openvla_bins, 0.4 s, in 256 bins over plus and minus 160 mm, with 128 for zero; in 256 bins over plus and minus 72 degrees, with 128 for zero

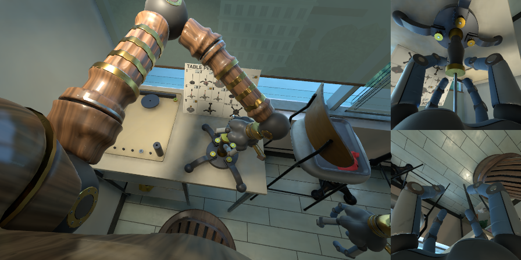R 557 394 659, 0 55 84, -95 -26 17, 80, tips 0 -50 179, 50 0 179, 0 50 179, -50 0 179. L 145 31 748, -29 15 94, -19 96 -21, 65, tips 0 42 178, 43 0 179, 0 -43 179, -42 0 179. Base. Camera 1702, 0 -55 -84

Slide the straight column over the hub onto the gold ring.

128 128 128 128 128 128 104 128 128 128 128 128 128 128 128 128 128 128 128 153 138 80 128 128 128 86 128 128 128 128 128 128 128 128 128 128 128 128 128 128 128
